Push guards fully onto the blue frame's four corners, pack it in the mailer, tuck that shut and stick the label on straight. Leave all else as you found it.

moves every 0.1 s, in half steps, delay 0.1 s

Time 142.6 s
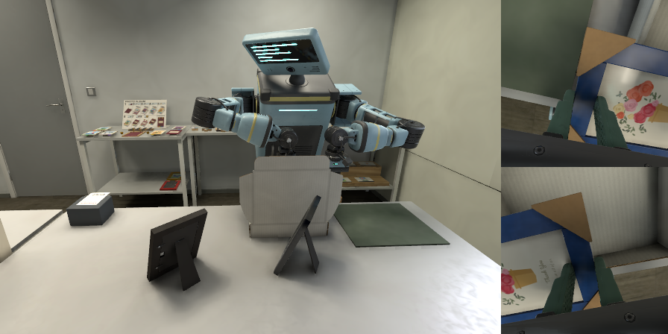C519 R530610492501600501400501493026e456532496 L576609496500600499400500493026e652556512

B498472498
R501500498 B498474499
B499477499
B499479499
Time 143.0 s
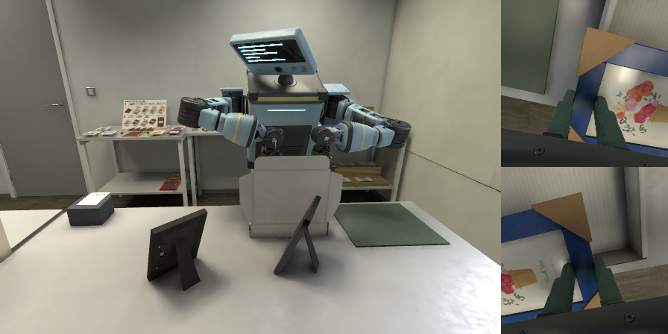C519 R518610492501600501400501494026e444532497 L564609496500600499400500494026e640556512

B499482499
B499485500
B499488500
B499491500
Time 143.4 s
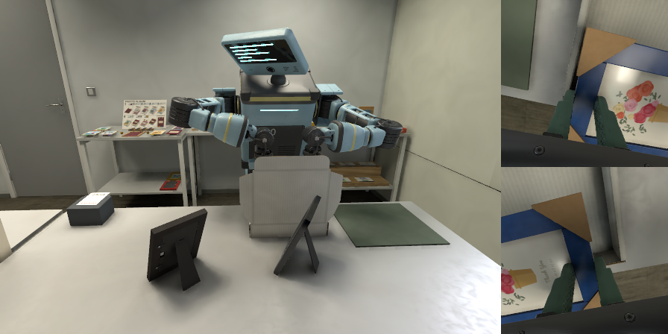C519 R511610492501600501400501494026e438532497 L557609496500600499400500494026e633556512

B499494499
hold
hold
hold
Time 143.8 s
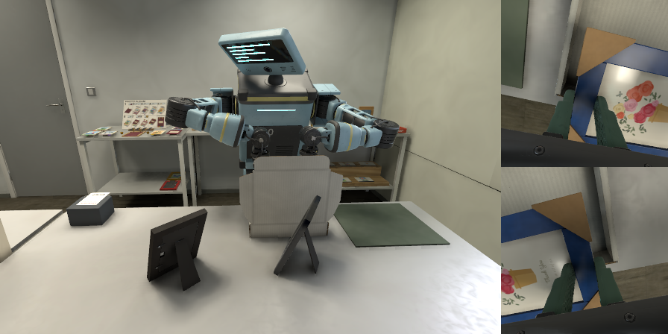C519 R510610492501600501400501494026e436532497 L555609496500600499400500494026e632556512

R500502484500500500500 L500500484500500500500
R498504467 L499504465
R499508446500502500500 L500506444500502500500
R501510431 L500510428
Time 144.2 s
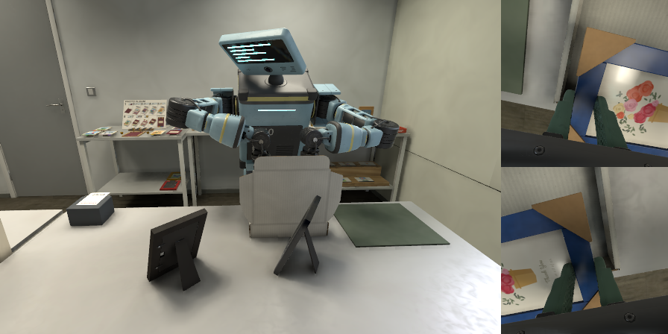C519 R510611486501600501400501494026e437534497 L555610489500600500400500494026e630556511

R500514428 L501514427
R500520440e517510494 L499520437
R499534462e515514495 L499534458
R500548484 L500548479
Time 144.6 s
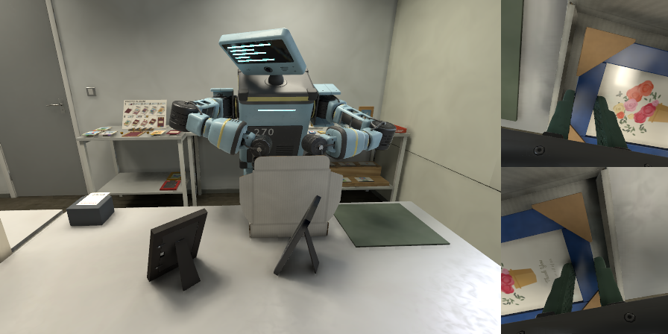C519 R510615473500600501400501494026e440536496 L555615477500600500400500495026e626557509

R500554496 L500554493498500499500e494520503
R501552498 L499552497e494518503
R502544501500502500500 L500544500e494518503
R501534503 L500536500e495516504
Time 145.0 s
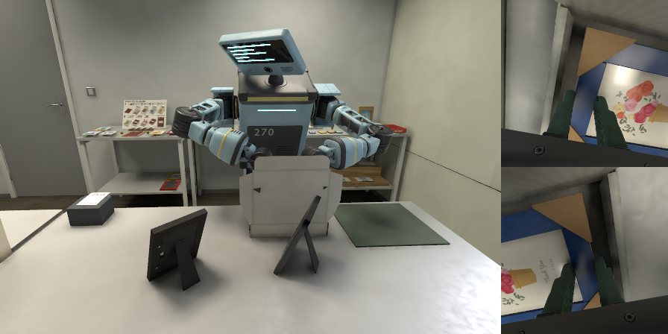C519 R510627473500600501400500495026e442543495 L555626476500600500400500495026e625562510

R500520500 L498522499
R500512500 L500514500
R502506501
R502502501 L500502500
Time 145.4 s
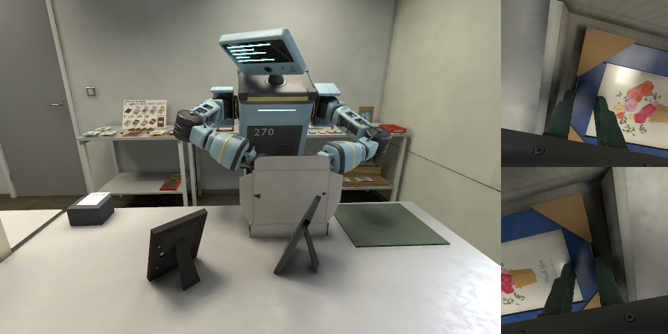C519 R509630473500600501400500495026e442545495 L555629475500600499400500495026e624564511

hold
hold
R500500500500500500500 L500500500
hold
hold
hold
L500498500
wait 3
R500500500500500500510 L500500500500500500510
R500500500500500500507 L500500500500500500507
hold
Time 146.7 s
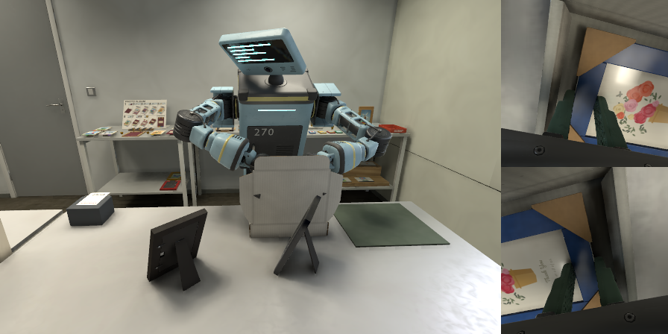C519 R509630473500600500400500495034e442545495 L555629475500600499400500495035e624564511

hold
R500498500 L500498500
R500486500 L500486500
R500468500 L500470500
